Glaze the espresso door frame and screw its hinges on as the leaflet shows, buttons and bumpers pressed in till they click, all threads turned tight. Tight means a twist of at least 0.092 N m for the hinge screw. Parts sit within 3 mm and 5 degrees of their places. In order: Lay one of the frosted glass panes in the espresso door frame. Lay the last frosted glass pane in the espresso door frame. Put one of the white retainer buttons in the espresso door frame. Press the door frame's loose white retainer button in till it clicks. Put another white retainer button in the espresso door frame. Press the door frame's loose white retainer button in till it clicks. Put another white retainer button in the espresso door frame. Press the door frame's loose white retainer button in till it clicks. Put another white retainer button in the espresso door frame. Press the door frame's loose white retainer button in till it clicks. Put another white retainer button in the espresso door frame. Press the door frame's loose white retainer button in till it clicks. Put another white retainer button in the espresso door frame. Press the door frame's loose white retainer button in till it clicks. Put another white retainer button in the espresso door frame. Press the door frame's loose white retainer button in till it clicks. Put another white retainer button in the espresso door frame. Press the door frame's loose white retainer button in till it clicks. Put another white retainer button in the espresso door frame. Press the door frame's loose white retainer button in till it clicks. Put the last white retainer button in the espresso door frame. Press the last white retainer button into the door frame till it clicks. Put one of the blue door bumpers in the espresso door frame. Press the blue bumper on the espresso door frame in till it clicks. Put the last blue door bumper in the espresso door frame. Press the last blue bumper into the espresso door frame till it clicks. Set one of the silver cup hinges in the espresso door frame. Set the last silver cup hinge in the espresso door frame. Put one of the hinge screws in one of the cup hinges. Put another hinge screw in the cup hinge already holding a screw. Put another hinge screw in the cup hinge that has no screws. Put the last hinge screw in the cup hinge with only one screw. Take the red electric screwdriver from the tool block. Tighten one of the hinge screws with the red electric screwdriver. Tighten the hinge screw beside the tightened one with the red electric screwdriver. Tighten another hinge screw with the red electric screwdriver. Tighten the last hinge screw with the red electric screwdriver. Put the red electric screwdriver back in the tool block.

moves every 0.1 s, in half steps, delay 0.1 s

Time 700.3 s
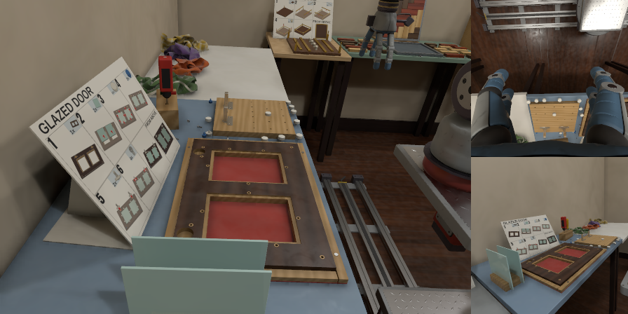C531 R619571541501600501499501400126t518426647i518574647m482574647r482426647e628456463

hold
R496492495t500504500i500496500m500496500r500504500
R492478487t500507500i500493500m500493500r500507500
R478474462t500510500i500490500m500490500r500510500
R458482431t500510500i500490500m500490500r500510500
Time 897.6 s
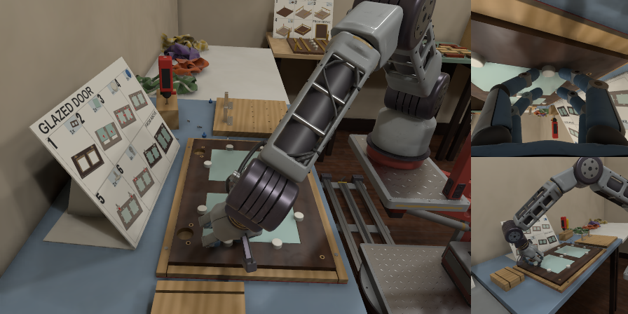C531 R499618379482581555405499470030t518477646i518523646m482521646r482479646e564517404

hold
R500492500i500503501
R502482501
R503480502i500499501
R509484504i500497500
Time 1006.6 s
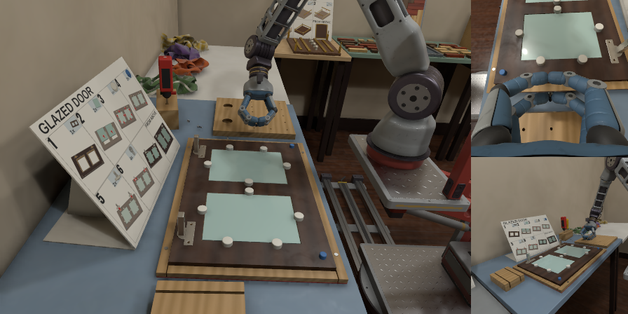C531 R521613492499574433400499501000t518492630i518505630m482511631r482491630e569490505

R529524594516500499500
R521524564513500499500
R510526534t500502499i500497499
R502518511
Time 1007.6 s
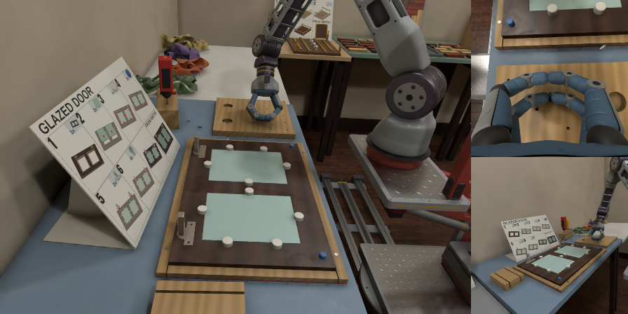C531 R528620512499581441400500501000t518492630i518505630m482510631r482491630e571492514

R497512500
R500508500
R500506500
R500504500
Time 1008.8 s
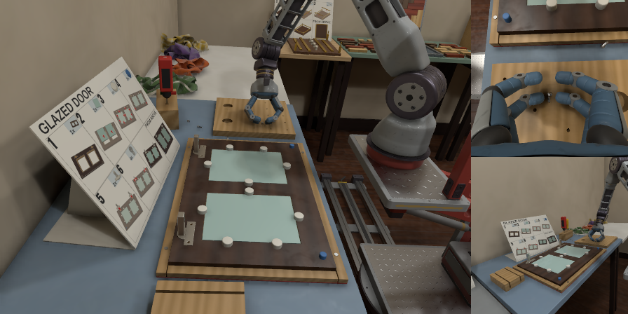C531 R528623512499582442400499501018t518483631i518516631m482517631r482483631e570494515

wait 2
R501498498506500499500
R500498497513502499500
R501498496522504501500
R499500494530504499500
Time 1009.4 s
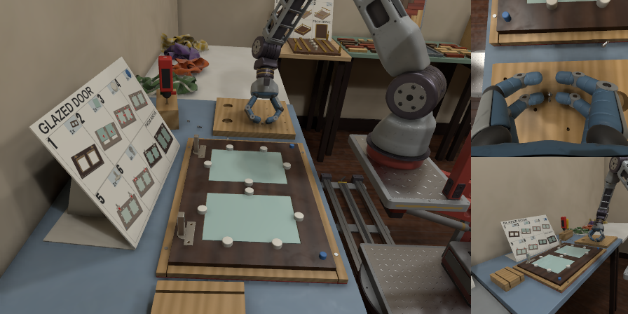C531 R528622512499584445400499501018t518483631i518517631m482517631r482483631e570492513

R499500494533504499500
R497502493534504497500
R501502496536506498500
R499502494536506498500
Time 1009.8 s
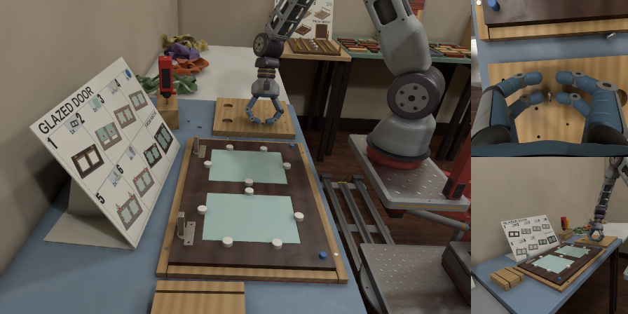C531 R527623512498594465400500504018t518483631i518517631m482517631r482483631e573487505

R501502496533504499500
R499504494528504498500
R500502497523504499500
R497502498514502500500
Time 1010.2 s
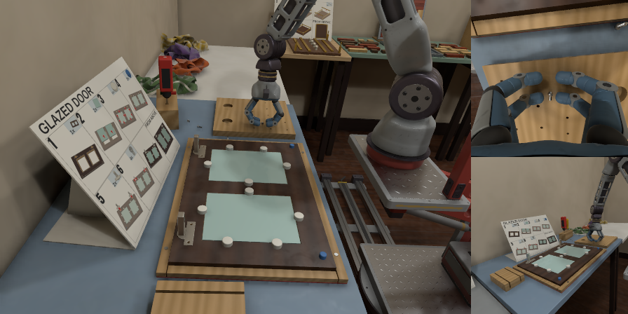C531 R527624511499599487400500508018t518483631i518517631m482517631r482483631e575483496

R498500499507500500500
hold
R502500501
hold
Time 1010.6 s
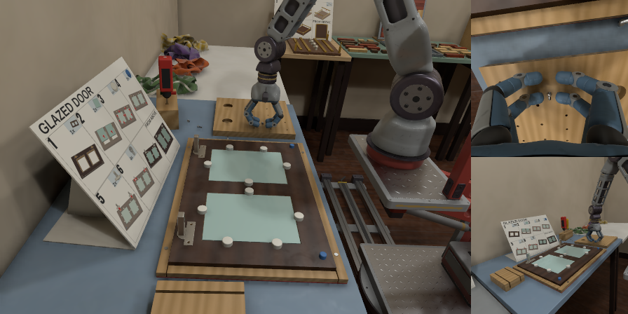C531 R527624511499600494400499509018t518483631i518517631m482517631r482483631e575482494

hold
hold
R500504500506500499500
R500506500511502498500
R500510497510502500500
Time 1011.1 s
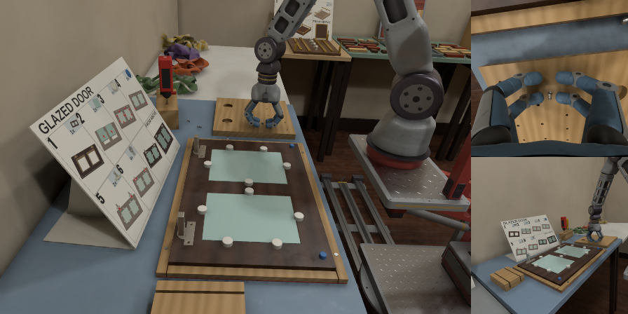C531 R527624511499600496400499509018t518483631i518517631m482517631r482483631e575482494

R498510499507500500500
R500508500503500500500
hold
hold
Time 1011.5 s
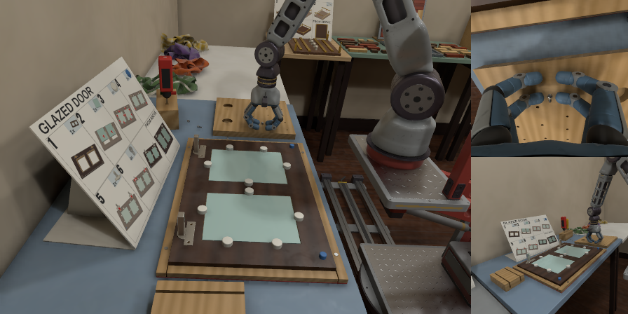C531 R527626511499600500400499509018t518483631i518517631m482517631r482483631e573483492

hold
Rt500504500i500497500m500497500r500504500
Rt500505500i500495500m500495500r500505500
Rt500505500i500495500r500505500
Rt500504500i500495500m500495500r500505500
Rt500503500i500495500m500495500r500505500
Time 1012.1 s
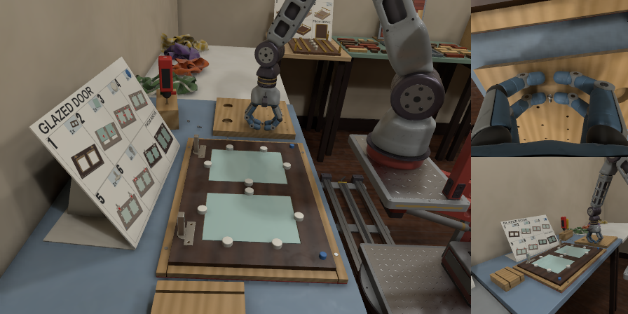C531 R527626511499600500400499509010t518487631i518513631m482513631r482487631e573483492

Rt500503500i500495500m500495500r500505500
Rt500503500i500495500m500501500r500500499
Rt500504500i500495500m500501500r500499500
Rt500504500r500499499
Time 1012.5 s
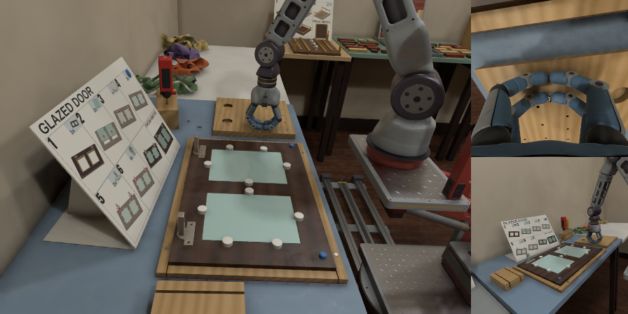C531 R527626511499600500400499509000t518491631i518507631m482511631r482490631e573483492

Rt500500499i500499499m500498499r500502499
Rt500501498i500496497m500494497r500506497
Rt500502497i500495496m500493497
Ri500495497r500506497
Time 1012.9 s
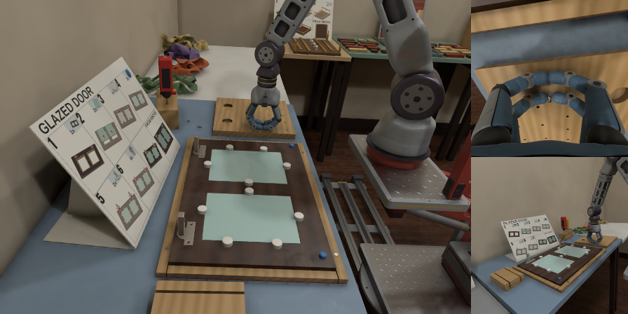C531 R527626511499600500400499509000t518492631i518506631m482511631r482490630e573483492

R500498500
R500494500r500505498
R500488500t500502499
R500482500
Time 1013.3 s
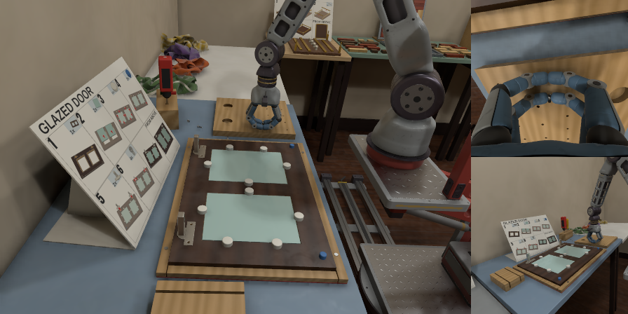C531 R527625511500600500400500509000t518493630i518505630m482510630r482490630e574483492

R498468496497500500500
R496448492492500501500t500501500i500498499m500497499r500503499
R491428479484498501500
R486414461480498500500
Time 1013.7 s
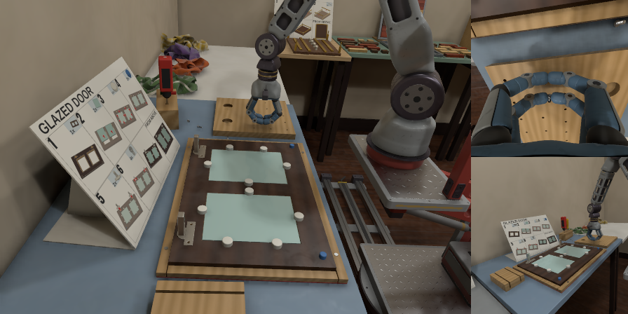C531 R527619510499600498400499509000t518493630i518505630m482510630r482490630e579480490

R480412442477498501500t500501499m500497498
R475418428476498503500i500498499
R472430416474498501500
R471438410473498500500
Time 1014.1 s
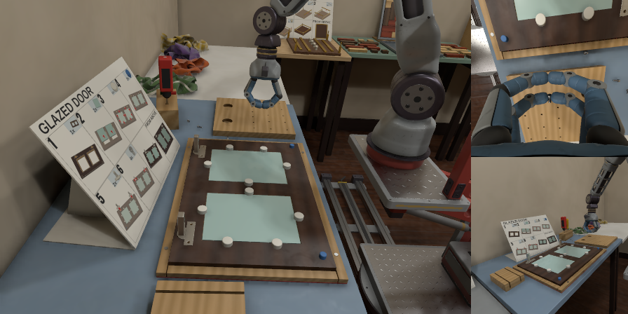C531 R523601499498599483400499508000t518492630i518505630m482510631r482490631e588475485

R469446406473498500500
R468452404473498500500
R468458401472500502500
R466464400472500502500
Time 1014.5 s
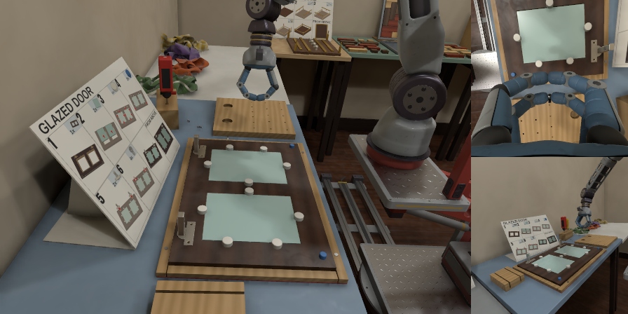C531 R517589480497594466400500507000t518492630i518505630m482510631r482490631e591473481

R466468397472498502500
R464472396472498502500
R466476397472498502500
R465480394472498502500
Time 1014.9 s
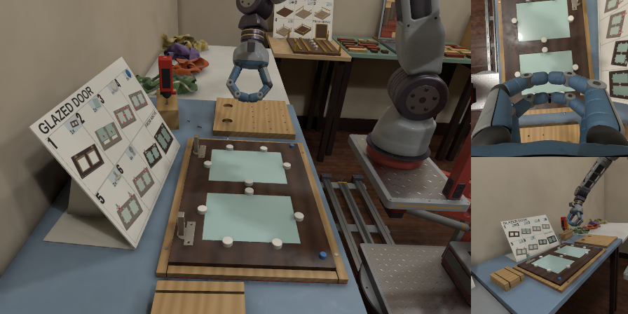C531 R509582458497586449400499506000t518492630i518505630m482510631r482490631e588474478

R465484394471498499500
R465486394471500499500
R464490393472500502500
R465494391472498502500
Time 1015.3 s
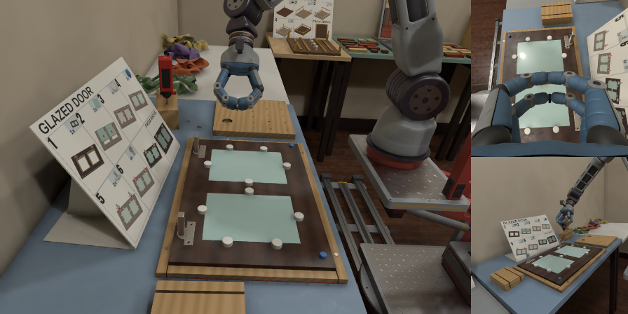C531 R502577436497574433400500504000t518492630i518505630m482510631r482490631e581477474

R465500391473498500500
R465504391473500500500
R463510390472500502500
R462516392472498502500
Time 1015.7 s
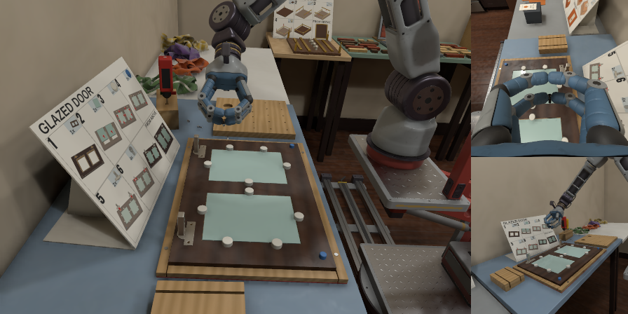C531 R495576414498561421400500503000t518492630i518505630m482510631r482490631e572481468

R464524393471498499500
R465530394471500499500
R467544398473500500500
R470558405473500500500
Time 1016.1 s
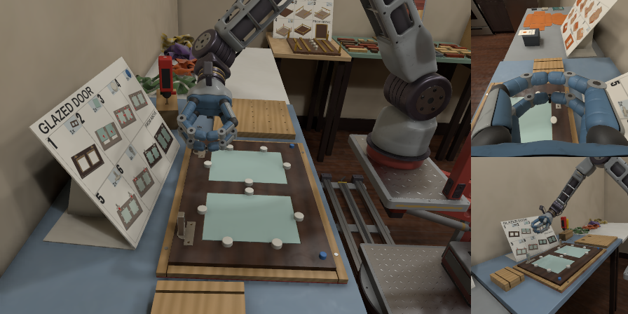C531 R487579391499544410400500501000t518492630i518505630m482510631r482490631e559491460

R474580423476500500500
R482600446478500499500
R490610469483500500500
R498608486
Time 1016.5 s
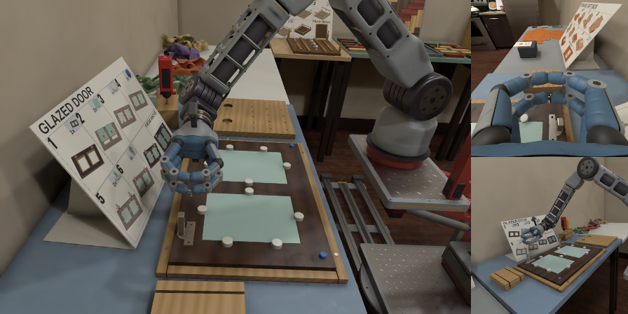C531 R482592375500528404400500500000t518492630i518505630m482510631r482490631e544506451

R500588497
R500562500
R499536502
R502516501
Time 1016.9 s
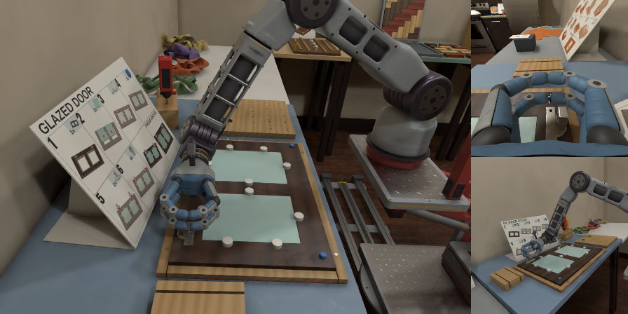C531 R481611373500524403400500500000t518492630i518505630m482510631r482490631e535520448

hold
hold
hold
R499508502
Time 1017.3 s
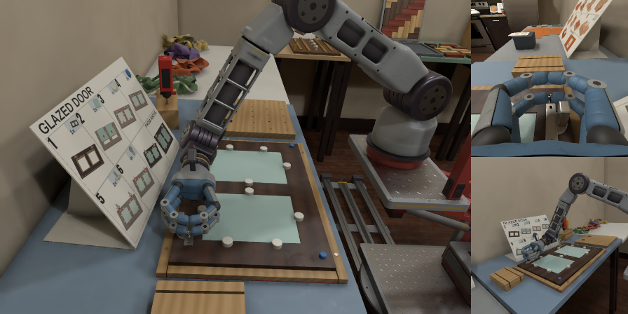C531 R481613373500524403400499500000t518492630i518505630m482510631r482490631e535521448

R498514503
R497518500
R500514500
R501510498
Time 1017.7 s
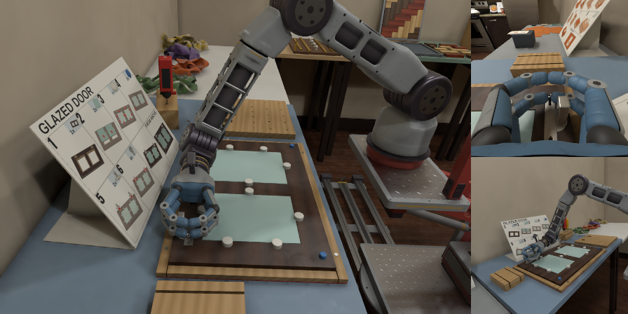C531 R481615374500524403400500500000t518492630i518505630m482510631r482490631e534522448

R500506500
R500506497
hold
R500504500
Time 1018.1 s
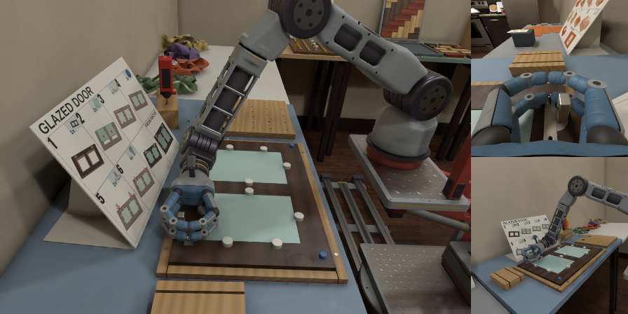C531 R481617373500524403400500500000t518492630i518505630m482510631r482490631e533524448

R500504500
hold
hold
hold
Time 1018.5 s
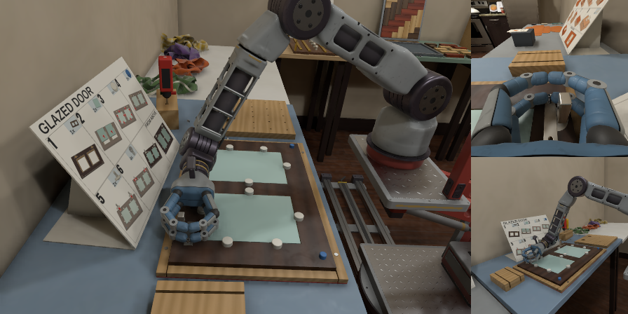C531 R481617373500524403400499500000t518492630i518505630m482510631r482490631e533524448

R500500503
R501502506
R500502507
R501502506
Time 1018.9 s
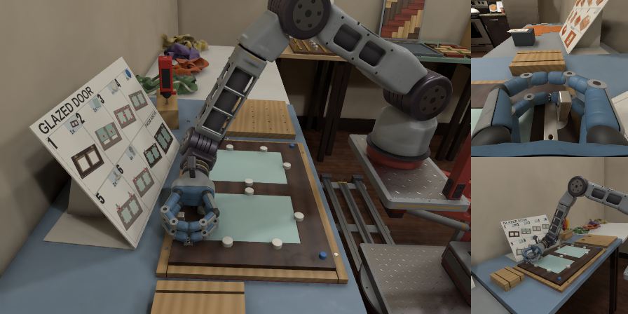C531 R481617374500524403400499500000t518492630i518505630m482510630r482490631e533524448

R500502503r500503498
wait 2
Ri500499499m500497498
Rt500497500i500503500m500500499r500499499
Rt500494501i500508501m500504500r500495500
Rt500493501i500510501m500505500r500494500
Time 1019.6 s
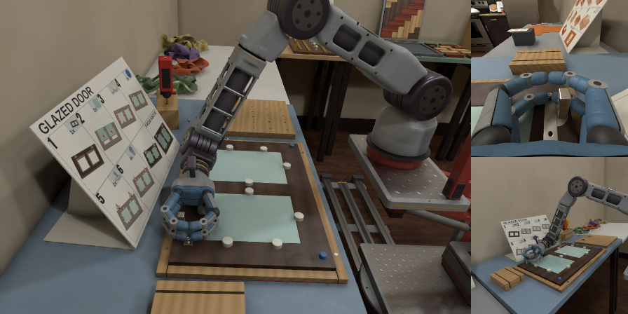C531 R481618375500524403400499500000t518491630i518507630m482510630r482490630e533524448

hold
hold
hold
hold
hold
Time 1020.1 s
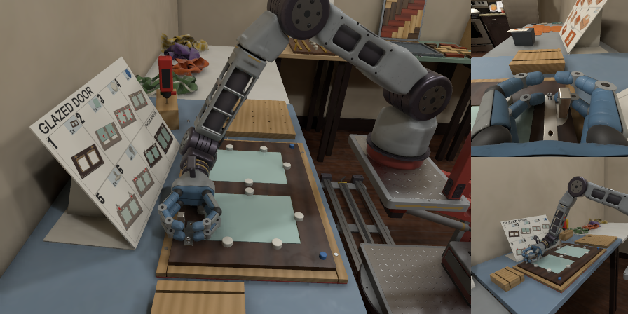C531 R481618375500524403400499500015t518485631i518516631m482515631r482485630e533524448

hold
R500484500
R500466500t500499500m500501500r500499500
R500442500t500498500i500501500m500502500
R500430500
R500420507503504500500r500499500
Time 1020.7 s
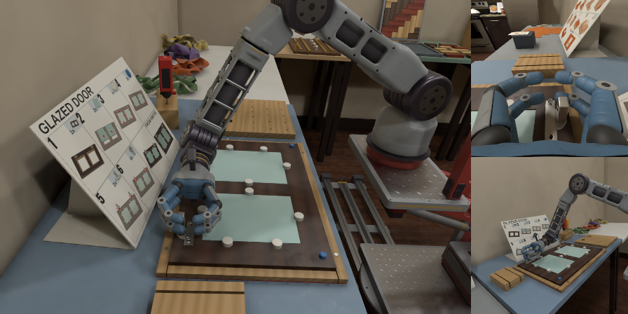C531 R481611375500524403400500500016t518484631i518516631m482516631r482484630e535520449

R499424519506510499500
R498440550510520500500
R493462581516528499500
R493478603518534498500
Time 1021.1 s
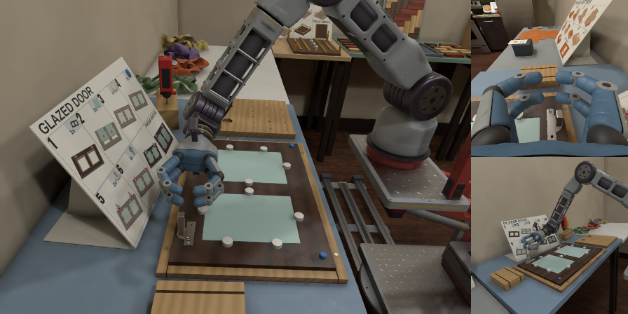C531 R481597379493528404400500508018t518483631i518517631m482517631r482483630e544506453

R492488605520534497500
R493496606519534494500
R492500605519536494500
R492502605517536493500
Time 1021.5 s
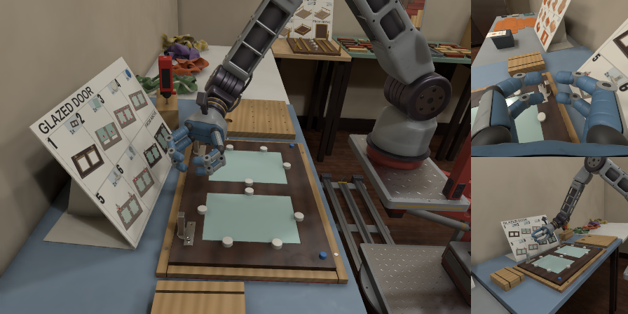C531 R479594401471540413405500531018t518483631i518517631m482517631r482483630e554494463

R492504605519536491500
R492506605517536490500
R491506602517536490500
R491510602518534488500
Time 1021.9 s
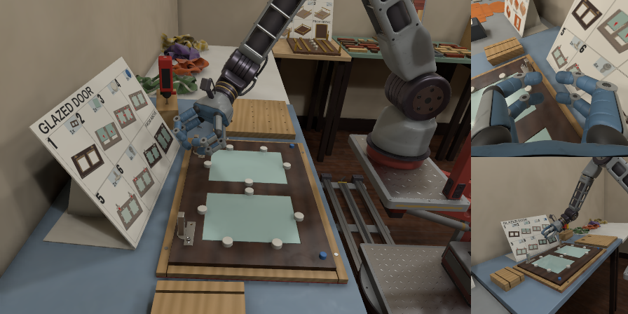C531 R477595423453552428416500554018t518483631i518517631m482517631r482483630e563487470

R491510602517534487500
R490512603515536486500
R490512603515536486500
R490514603513536485500
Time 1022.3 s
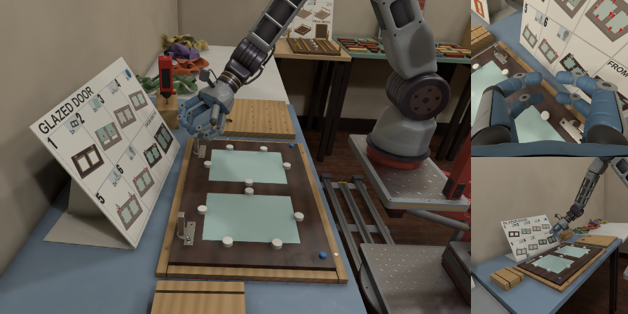C531 R475597445443563447432500573018t518483631i518517631m482517631r482483630e568483475

R490516601512536484500
R488516602512536484500
R488518602512536484500
R488520600510536483500
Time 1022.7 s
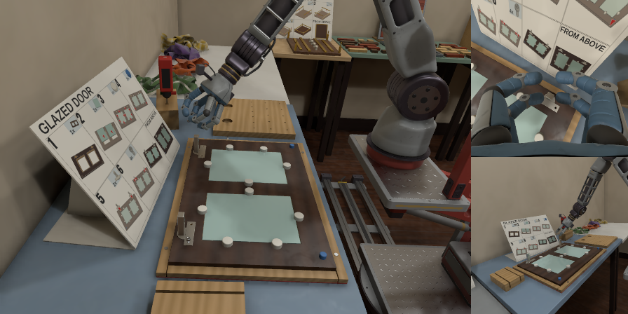C531 R473601467440573468453500588018t518483631i518517631m482517631r482483630e570482479

R489520595507534483500
R489520588506532485500
R492522580506528485500
R492522573503526485500
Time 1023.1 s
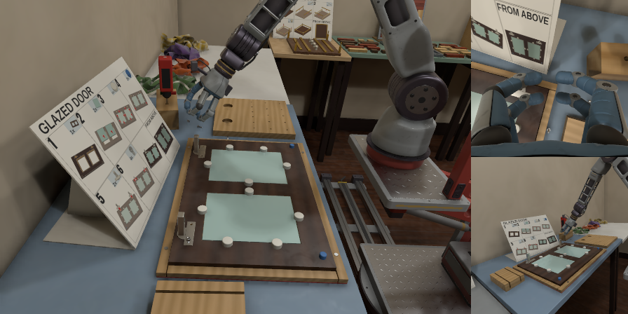C531 R471605488444581485475500597018t518483631i518517631m482517631r482483630e568484483

R493522569502526487500
R492526566502526487500
R492526566502524487500
R492536566502524487500
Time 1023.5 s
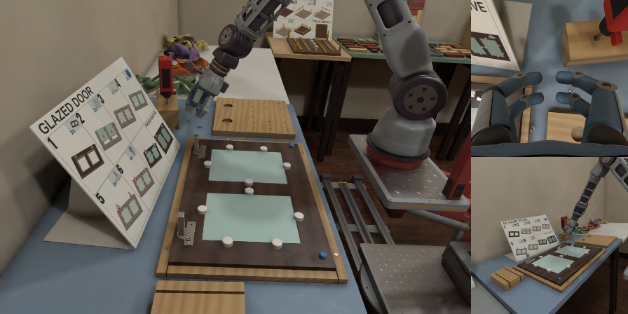C531 R470610502450587496493500600018t518483631i518517631m482517631r482483630e564488488

R493542561501524488500
R495544538500518490500
R499536519500512493500
R501522506
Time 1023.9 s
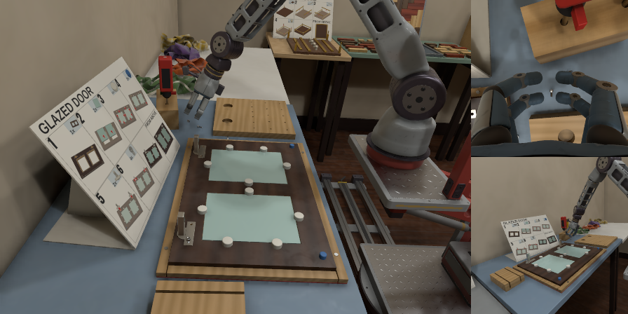C531 R468618514458591503508500600018t518483631i518517631m482517631r482483630e558493492

hold
hold
hold
R498516499500498500500
R498534496499496502500
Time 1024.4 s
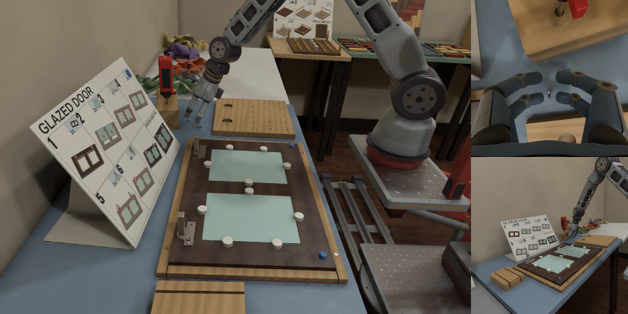C531 R469621515459591505510500599018t518483631i518517631m482517631r482483630e556495493

R498542496
R500532500
R500520500
hold
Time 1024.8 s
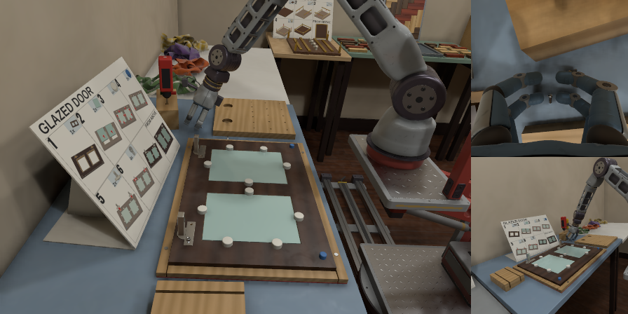C531 R468628514458591503508500600018t518483631i518517631m482517631r482483630e552499494

hold
Rt500503499i500498499m500499500r500501500
Rt500506499i500494499m500495500r500505500
R500500500t500505500
Rt500504500i500495500
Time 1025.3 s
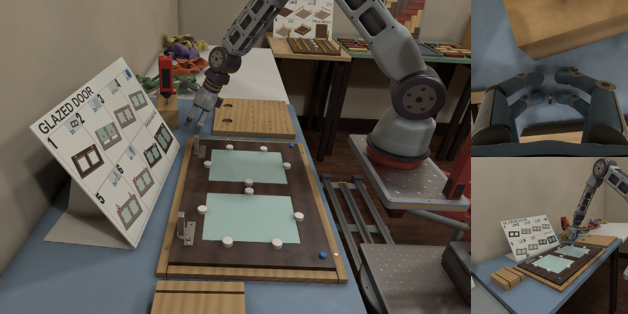C531 R468628515458591503508500600011t518487630i518514630m482515630r482485630e552499494

Rt500503500i500495500m500496500r500504500
Rt500503500i500495500m500496500r500504500
Rt500503500i500495500m500496500r500504500
Rt500504500i500495500m500501500r500499500
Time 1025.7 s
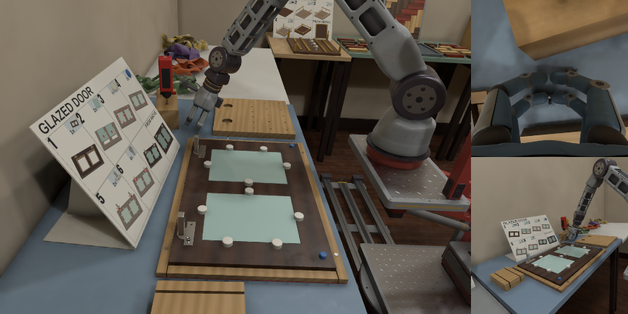C531 R468628515458591503509500600001t518491630i518508630m482511630r482490630e552499494

Rt500504500i500497500m500501500r500499500
Rt500504500
Rt500500499i500497498m500496499r500504499
Rt500500498
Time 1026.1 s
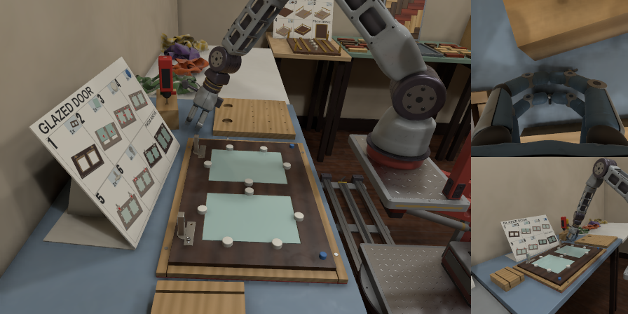C531 R468628515458591503509500600000t518494631i518506631m482511630r482489630e552499494

Rt500501498i500495497m500495498r500505498
Ri500496498m500496499r500504499
hold
hold
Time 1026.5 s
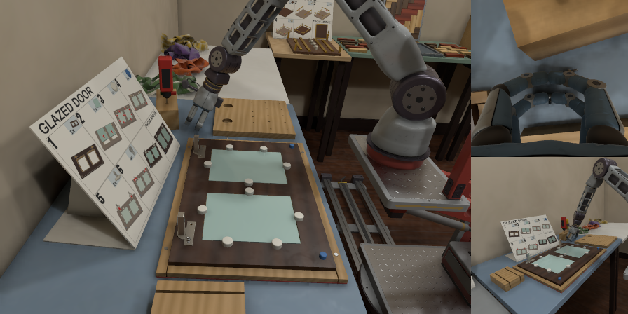C531 R468628515458591503509500600000t518492630i518505630m482510630r482490630e552499494

R500496500
R500492500
R498484499m500496498r500504498
R500478497502498501500
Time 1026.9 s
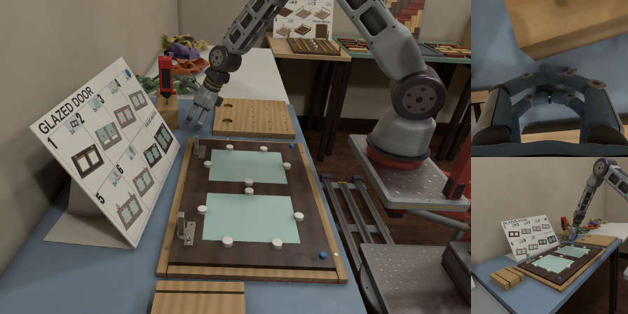C531 R468627515458591503509500600000t518492630i518505630m482510631r482490631e553498494

R501464488501494506500
R503454475500488510500t500501499i500497498
R504450463501484513500
R507458453501484513500
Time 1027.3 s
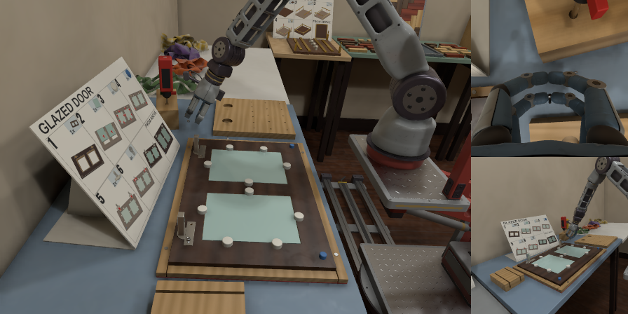C531 R468619511454589502503500600000t518492630i518505630m482510631r482490631e557494492

R506468447499484512500
R506474447499484512500i500498499
R506478447499484512500
R507478446498484513500
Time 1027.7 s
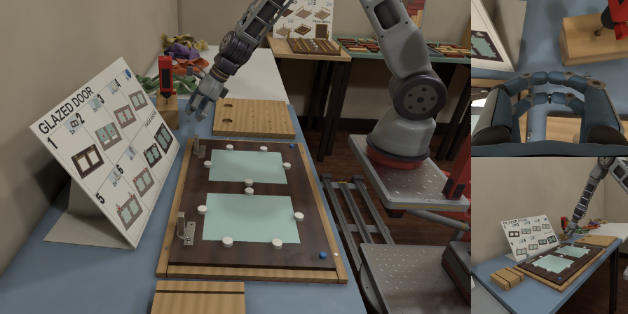C531 R469613501447585496492499600000t518492630i518505630m482510631r482490631e562489488

R506480443498484513500
R507482439497482515500
R507482424496478517500
R509480415494476518500
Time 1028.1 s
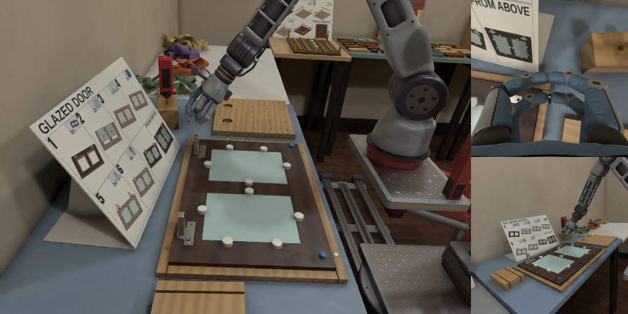C531 R470608488440579488480499598000t518492630i518505630m482510631r482490631e566486484

R511480402492474521500
R511482395491472523500
R512486390491470523500
R512488390489468522500
